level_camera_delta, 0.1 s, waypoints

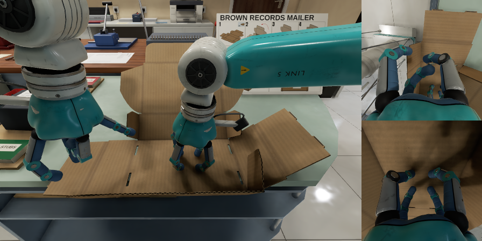R 20 293 264, -7 100 5, -70 -1 -71, 40, tips 0 -27 123, 26 0 123, 0 27 123, -27 0 123. L -163 216 187, -13 99 -5, -75 -7 66, 0, tips 0 12 119, 34 0 123, 0 17 87, -98 0 107. Base. Head 1 35. Camera 1050, 0 58 81, 100 0 0

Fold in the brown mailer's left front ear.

R500507500501500501501i504500503m500500500r501500500 L464494468499499499501t500501501i501500500m500500501r499500498 E499500
